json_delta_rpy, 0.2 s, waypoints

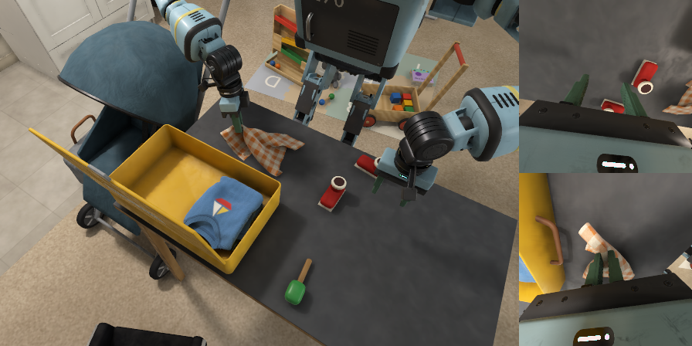R 386 -160 77, 7 20 -98, -90 -41 -15, 11. L 426 304 142, 1 0 -100, 0 -100 0, 58. Base. Camera 927 246 806, -48 -30 -82, -53 85 0

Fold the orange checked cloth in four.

{"right": {"position": {"x": 2.6, "y": -15.3, "z": -3.0}, "rotation": {"roll": 0.2, "pitch": 0.2, "yaw": -0.9}, "grip": 0.06}, "left": {"position": {"x": -0.1, "y": 0.0, "z": -0.3}}, "base": {"forward": 0.1, "left": 0.2, "turn_left": 0.0}}
